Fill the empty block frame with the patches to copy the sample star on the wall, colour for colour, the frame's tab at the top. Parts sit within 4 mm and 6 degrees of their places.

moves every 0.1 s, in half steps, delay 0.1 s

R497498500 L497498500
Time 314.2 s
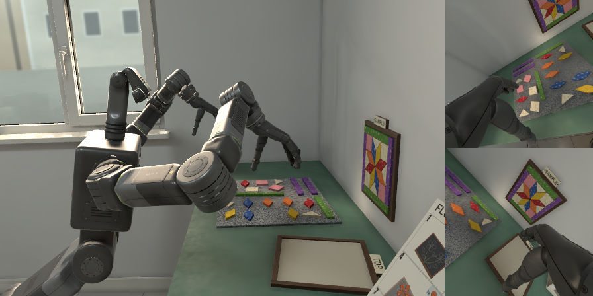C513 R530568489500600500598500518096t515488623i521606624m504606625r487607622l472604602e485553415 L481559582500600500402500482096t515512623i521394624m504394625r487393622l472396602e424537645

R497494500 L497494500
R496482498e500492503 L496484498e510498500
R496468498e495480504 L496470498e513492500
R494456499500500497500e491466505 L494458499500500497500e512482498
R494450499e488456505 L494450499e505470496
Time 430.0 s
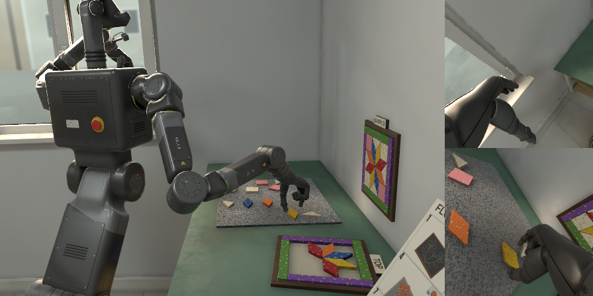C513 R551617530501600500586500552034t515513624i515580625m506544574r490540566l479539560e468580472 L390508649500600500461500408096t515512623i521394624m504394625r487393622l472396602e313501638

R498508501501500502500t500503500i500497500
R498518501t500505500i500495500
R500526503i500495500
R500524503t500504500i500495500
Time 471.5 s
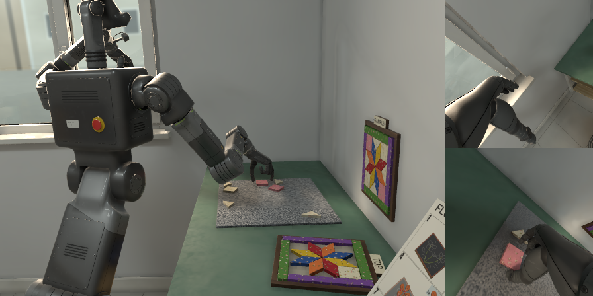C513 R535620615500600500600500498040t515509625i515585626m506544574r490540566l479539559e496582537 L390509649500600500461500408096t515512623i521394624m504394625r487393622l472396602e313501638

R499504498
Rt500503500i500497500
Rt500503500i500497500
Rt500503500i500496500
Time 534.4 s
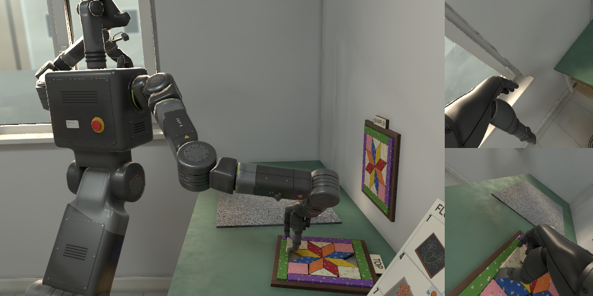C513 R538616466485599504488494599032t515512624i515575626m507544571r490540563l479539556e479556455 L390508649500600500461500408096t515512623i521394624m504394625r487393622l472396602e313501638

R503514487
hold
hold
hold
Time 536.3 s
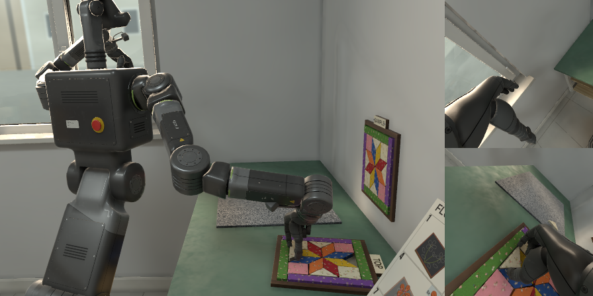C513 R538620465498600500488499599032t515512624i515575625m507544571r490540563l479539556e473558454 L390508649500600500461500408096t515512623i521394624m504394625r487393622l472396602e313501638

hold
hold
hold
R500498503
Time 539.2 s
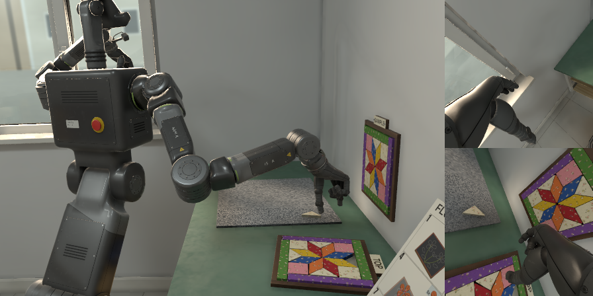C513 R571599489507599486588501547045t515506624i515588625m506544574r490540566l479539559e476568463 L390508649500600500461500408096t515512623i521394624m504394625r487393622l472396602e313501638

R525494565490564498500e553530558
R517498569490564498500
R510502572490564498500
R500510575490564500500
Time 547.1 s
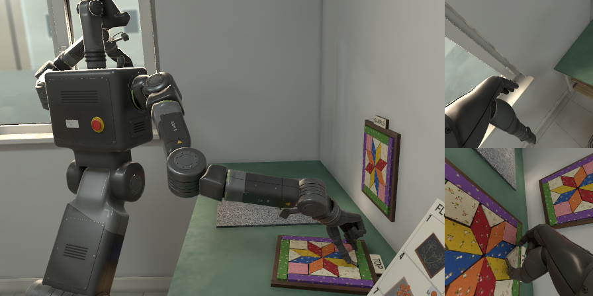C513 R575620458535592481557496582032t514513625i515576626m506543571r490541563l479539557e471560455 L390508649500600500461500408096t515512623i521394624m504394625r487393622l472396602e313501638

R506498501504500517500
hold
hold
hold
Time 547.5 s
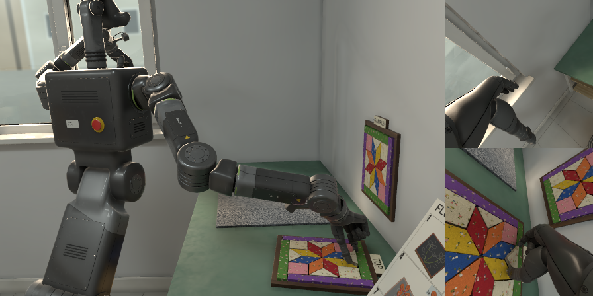C513 R575620458526595483557499582031t514513625i515576626m506543571r490541563l479539557e478557455 L390508649500600500461500408096t515512623i521394624m504394625r487393622l472396602e313501638

R498500501t500502500i501498500
Rt500499500i500499500
Ri500501500
Rt500498500i500502500
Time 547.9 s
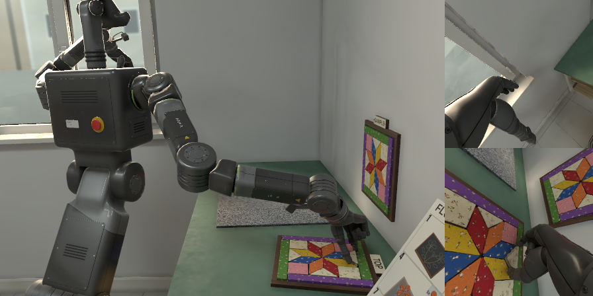C513 R575620457526595483557499582032t514512625i515576626m506543571r490541563l479539557e478557455 L390508649500600500461500408096t515512623i521394624m504394625r487393622l472396602e313501638

R500496503t500498500i500503500
R500488503t500497500i500504500
R500470503t500492500i500512500m500500501r500500501l500500501e495496494
R498448504500498500500t501488500i500514500m500500502r500500502l500500502e492496494
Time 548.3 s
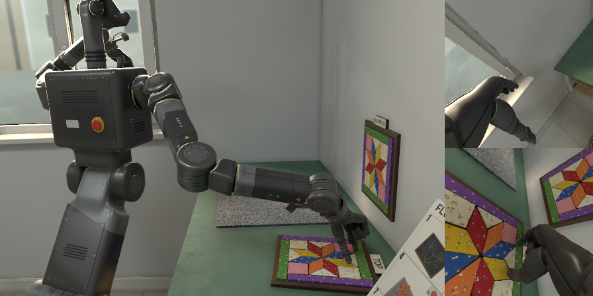C513 R575619457526595483557499582037t514510625i515580626m506543571r490541563l479539557e477557455 L390508649500600500461500408096t515512623i521394624m504394625r487393622l472396602e313501638

R491418505504490507500t501492499i500510499e503496497
R485398507508480516500t501497499m500500502r500500502e521490503
R478408511513470525500t500501500e546484512
R475432513514464530500r500499501e563474513
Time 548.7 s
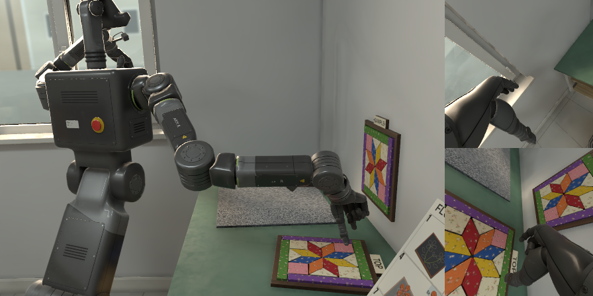C513 R573604458521597488550500587051t515501624i515592625m506543574r490541565l478539559e478556454 L390508649500600500461500408096t515512623i521394624m504394625r487393622l472396602e313501638

R476460515513464531500e564472518
R480480511509470526500e558478520
R485496510506478521500e544484519
R488504507505486512500e527490511
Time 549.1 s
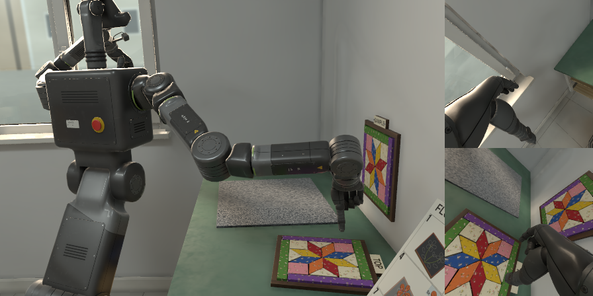C513 R568597460504600499530500595051t515502625i515592625m506543574r490540566l478539559e488551458 L390508649500600500461500408096t515512623i521394624m504394625r487393622l472396602e313501638

R492504506502492506500e515494506
Re508498504
R500498503
hold
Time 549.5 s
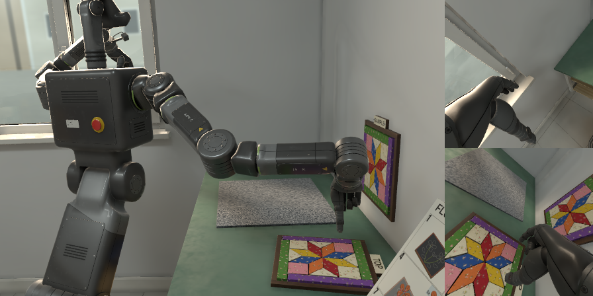C513 R567598461501600500525499597050t515502625i515592625m506543574r490540566l478539559e492550459 L390508649500600500461500408096t515512623i521394624m504394625r487393622l472396602e313501638

hold
hold
hold
hold
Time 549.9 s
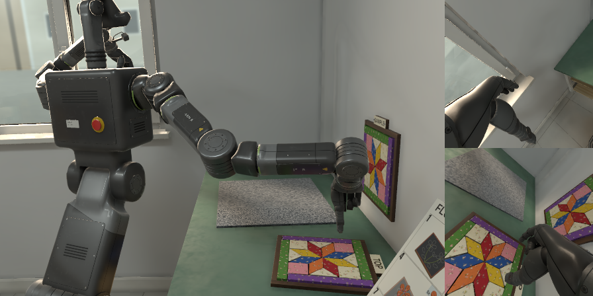C513 R567598461501600500525499597050t515502625i515592625m506543574r490540566l478539559e492550459 L390508649500600500461500408096t515512623i521394624m504394625r487393622l472396602e313501638

hold
hold
hold
hold
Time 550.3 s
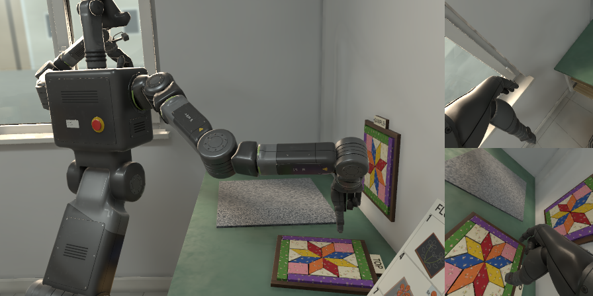C513 R567598461501600500525500597050t515502625i515592625m506543574r490540566l478539559e492550459 L390508649500600500461500408096t515512623i521394624m504394625r487393622l472396602e313501638

done
